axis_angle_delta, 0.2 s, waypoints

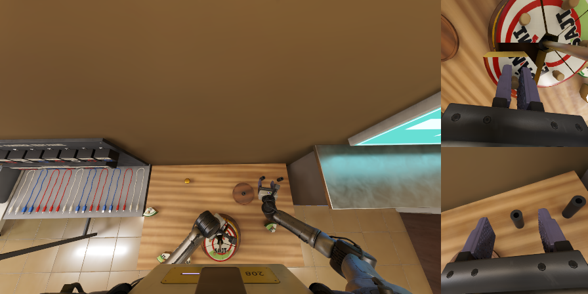R 333 -274 972, 86 -12 -50, -14 -99 0, 64. L 109 9 1068, -20 -23 -95, -75 67 0, 12. Base. Head 0 69. Camera 216 0 1878, 36 0 -93, 0 -100 0

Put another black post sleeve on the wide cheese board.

right position: 0.7 -0.1 -1.2; gripper: 4.2
left position: -0.7 -0.1 -0.5; rotation: 0.15 0.16 -0.98 0.1; gripper: 0.0
base: 0.0 0.0 0.0
head: -0.1 0.0
